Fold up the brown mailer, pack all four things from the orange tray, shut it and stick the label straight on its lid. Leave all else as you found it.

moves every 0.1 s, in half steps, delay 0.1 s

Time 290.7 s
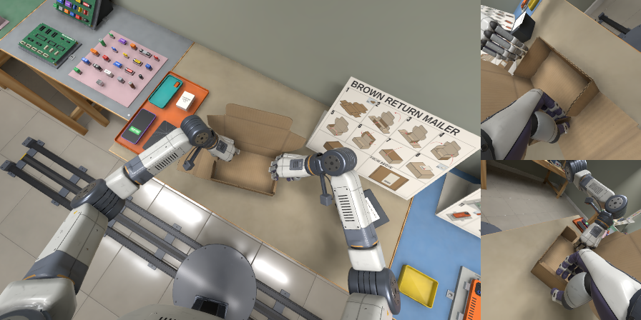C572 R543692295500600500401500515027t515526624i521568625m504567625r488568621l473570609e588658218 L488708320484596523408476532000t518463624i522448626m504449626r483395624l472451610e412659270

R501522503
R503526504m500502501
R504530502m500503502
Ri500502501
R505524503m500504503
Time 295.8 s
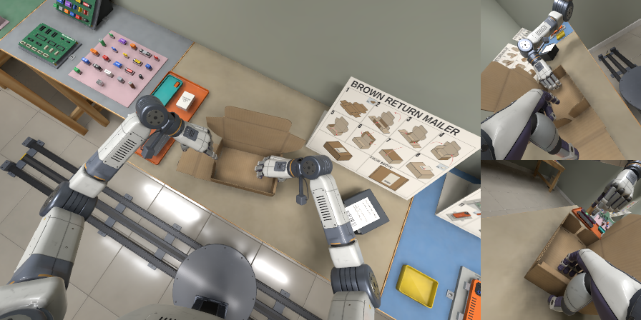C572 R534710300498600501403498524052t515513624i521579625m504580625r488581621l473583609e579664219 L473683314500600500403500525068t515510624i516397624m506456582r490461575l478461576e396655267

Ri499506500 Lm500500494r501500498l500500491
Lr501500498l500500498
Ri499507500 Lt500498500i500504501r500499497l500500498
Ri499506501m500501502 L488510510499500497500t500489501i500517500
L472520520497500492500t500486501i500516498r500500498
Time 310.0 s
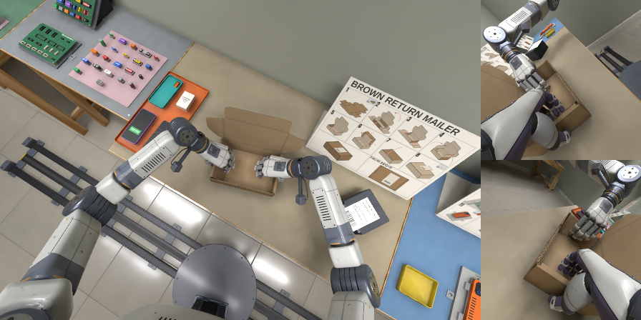C572 R534710300498600501403497524052t515513624i521581625m504580625r488581621l473583609e579664219 L487705308500600501406500534033t515475624i521427625m504427625r487432621l472429609e406661266

L493514505t500495499i500504500m500502500l500502500
L493512505497500496500t500495499i500504499m500502500
L492508507497500492500t500494499i500505499m500503500l500502500
L492504507495500487500t501494499i500506499m500503500l500502500
L490504506493502483500t500494499i499507499m500504499
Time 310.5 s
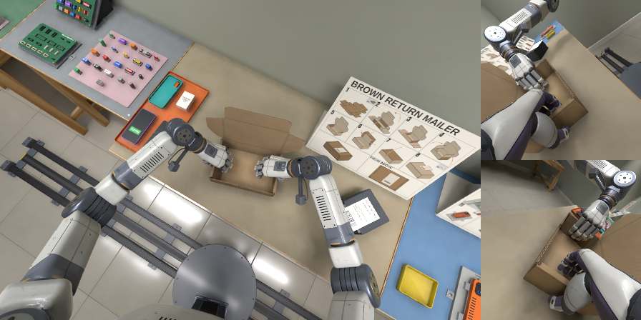C572 R534710300498600501403497525052t515513625i521580625m504580625r488581621l473583609e579664219 L485707309504600499406504535024t515469623i521429625m504430625r488432621l472431609e405662265

L490504506493502483500t500494499i499509499m500505499r500501500
L492502507493502483500t500493498i499511498m500506498l500501500
L493502505495500484500t501493498i500512497m500507498l500502500
L495502506496500489500t501492498i500513497m500508498r500501500
Ri500495499 L495500506498500495500t501491498i500514497r500502500
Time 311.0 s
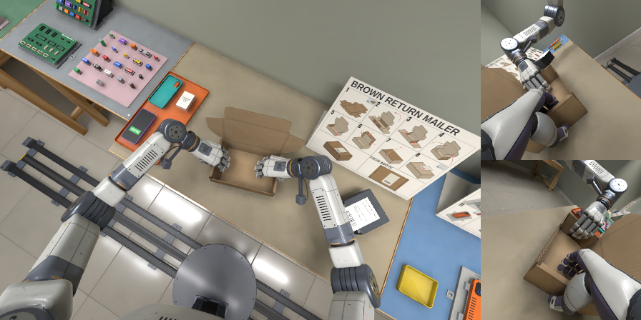C572 R534710300498600501403497525052t515514625i521580625m504580625r488581621l473583609e579664219 L485708309518598493408519535020t515466622i521429626m504431625r487432621l472434609e404664262

Rt499505499 L497500505t501491497i500514496
Lt501489497i499515496m501508497r500502500
Lr500503499
Ri499499501 Lt501487496i499515496
Rt500504500i499500501 Lt501485495i500517495m500510496l500502500
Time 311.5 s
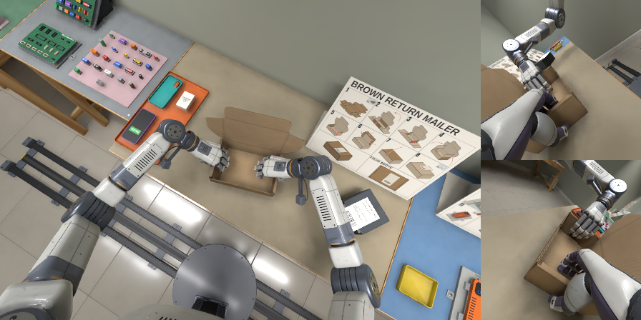C572 R534710300498600502403498524050t515514624i521577625m504581625r488581621l473583609e579664219 L485708309519598493409520535019t515465623i521430626m504432626r487434621l472434609e404664262

hold
Ri500501501 Lt502483494i500518495
Ri500502501 Lt502482494m500509497
Ri500503500 Lt502482493i499516495r500501500
Lt502481492i499517494m500508497r500501500l500501500
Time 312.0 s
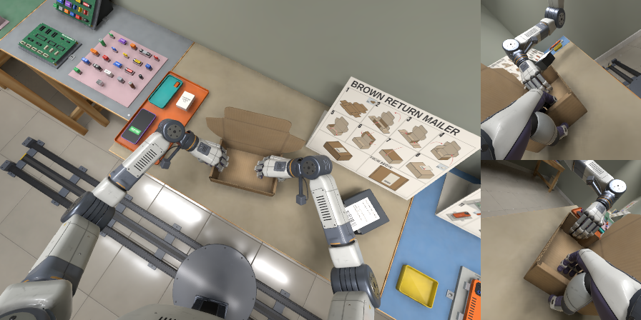C572 R534710300498600501403497524050t515514624i521577626m504581625r488581621l473583609e579664219 L484708309519598493409520535013t515463622i521435625m504436624r487436620l472436609e404664262

Rt500503500i500504500 Lt502480492i499517494m501508497r500501500l500502500
Ri499505501
Lt503478491i499516494m500507497r500502500
Ri499506501 Lt503477490i499515495m500506498l500501500
Ri500507500 Lt503477490i499514495m500505499r500502500l500502500
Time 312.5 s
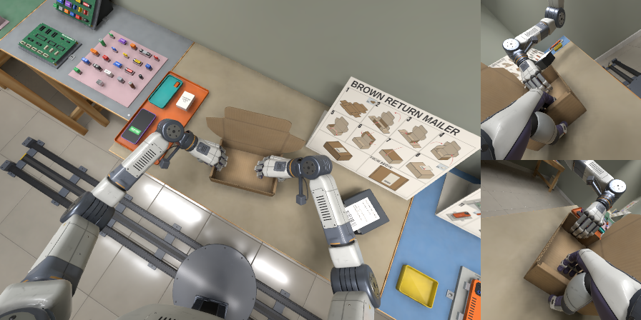C572 R534710300498600501403498524050t515514624i521577625m504581625r488581621l473583609e579664219 L484708310519598493409520535004t515460622i521440624m504441623r487438620l472438609e404664262

Lt504476489i499516494m500506498r500502500
Ri500508500m501498500 Lt503477489i499515494l501502500
Rt500502500 Lt501489496i500507498m500503499l501500500
Lt500501500i501499500m500499500r500498500l500498500
Lt500503500i501497500m500497500r500496500l499496500
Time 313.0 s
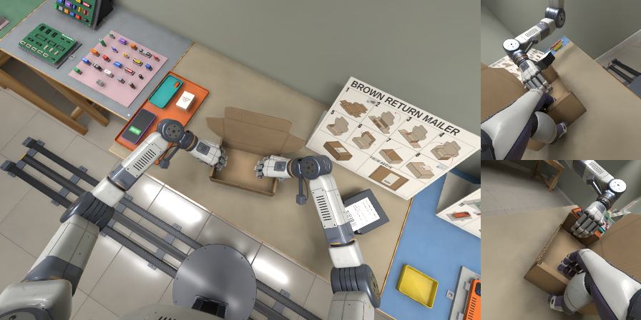C572 R534710300498600501403498524052t515514624i521580625m504581625r488581621l473583609e579664219 L484708309519598493409520535005t515461622i520440624m504441624r487440620l473440609e404664262

Lt500504500i500495500m500495500r500494500l499494500
Lt500508500i500493500m500494500l500492500
Ri500506501m500497501 Lt500510501i500496501m500495501r500496501l501493500
Rt500501500 Lm500496501
Lt500504501m500498501
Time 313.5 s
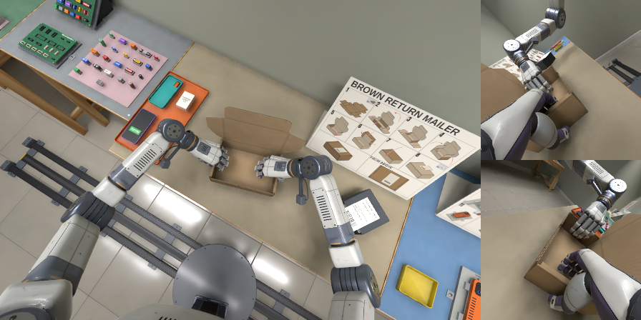C572 R534710300498600501403498524052t515514624i521580625m504581625r488581621l473583609e579664219 L484707309519598493409521535023t515472623i521433625m504434624r487433621l472430609e404664262

Li500499500
Rm500496500 Li500499500
L501482503r500499500
Ri499507500 L501456503
L501436503
L499434502
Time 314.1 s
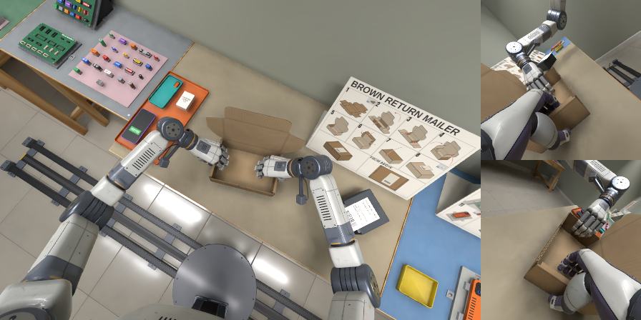C572 R534710300498600501403498524052t515514625i521580626m504581625r488581621l473583609e579664219 L484703310519598493409521535027t515474624i521432625m504433625r487432621l473430609e403663263

Rt500501499i500507500 L495446506504498511500
L489468508507498521500
L489488508509498527500
Rt500501500m501496501 L489506508508498524500
L493514505505498516500
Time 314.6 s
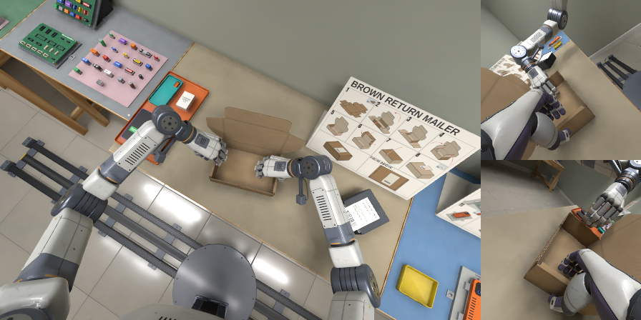C572 R534710300498600501403498524053t515513624i521581625m504581625r488581621l473583609e579664219 L482691310507600498406507535027t515474624i521432625m504433625r487431621l473430609e401658267

L496518503501500507500
Ri501503500 L499520502
Ri501504500 L501520503m500499501
Rt500505500i500499500m500498500r500496500l500496500 L499524502
Rt500510500i500494500m500497500 L498528504
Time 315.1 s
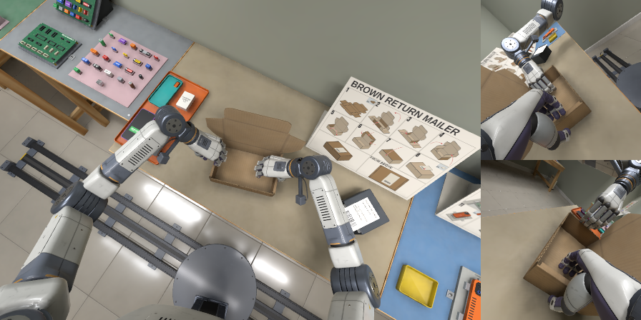C572 R534710300498600502403498525055t515513624i521586625m504580625r488581621l473583609e579664219 L481693311501600500406501534026t515474624i521433625m504434624r487431621l473430609e402657268

Rt501514499i500491500m500496500 L496528503m500497503
Rt501515499 Li500498501m500496503
Rt501512499 L494516504m499494504
Rt501509499i500493500 L494502504i500499501m499493505
Rt501506499i500495500m500499500 L496488504m499493505
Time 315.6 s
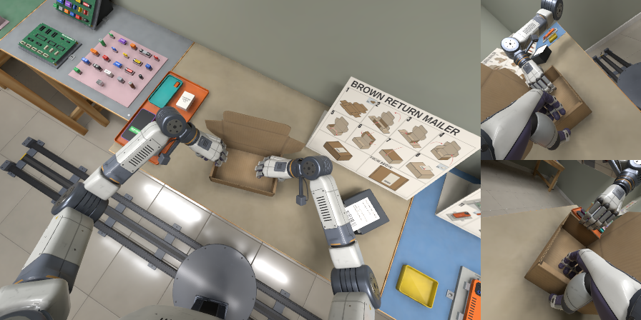C572 R534710300498600502403498525051t515516624i521585625m504579625r488577621l473579609e579664219 L482694311501600501406501535026t515474624i521431626m504435623r487431621l473430609e402657268

Rt501504499i500497500 L498480504m500494504
Rt500503499m500501500 L501480503m500501499
Rt500502500i500498500 L501490503i500501499m500503498
Ri500499500 L501498503m500503498
Rt500501500
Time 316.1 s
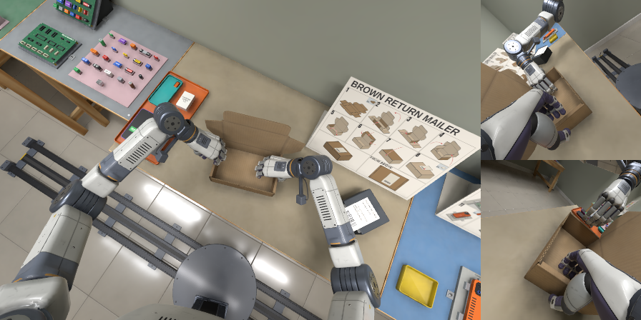C572 R534710300498600501403498525051t515515624i521584625m504578624r488577621l473579609e579664219 L481690311500600500406500534028t515474624i521432626m504431626r487431621l473430609e401656269

R503516499t500502500 Lt500503500i500497500m500498499r500497500l500497500
R503490499t501513498i499493500m500499500 L487486500500494500500t500515500i500485500m500486499r500487500l500485500
R504456497t502527495i499486500m500495500 L465462498500488500500t500526500i500474500m500479500r500478501l499476497
R502420501t503537488i499480497m500491498 L437454496500480500500m501481500l500481497
R499408497t503531488i500480496m500487498r500497500l500498500 L416464490500472500500m500487500r500487499
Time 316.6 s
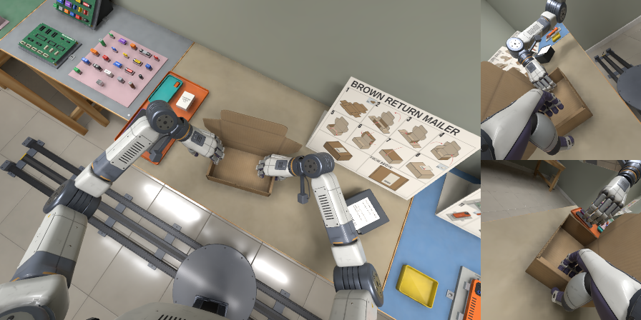C572 R535704300499600500403499525026t516533621i520574625m504575624r488577621l473579609e581663219 L476685311500600500404500529065t515493625i521412626m504415625r487414622l472410608e397655268

R508420488500508500500t502518492i500485496m500488498r500493500l500494500 L404476486500468500500r500494499
R521434479500520500500t500505500i500490498m500492500r500490500l500490500 L402480490500468500500m500497500
R530456470498528499500t499499502i500493499m500495500r500491500l499490500 L404480491500468500500
R535472466500534500500t499495504i500497500m500497500r500494500 L407478490498470499500
R536480462500536500500t499492504i500499500m500499500l500497500 L433484491500478500500
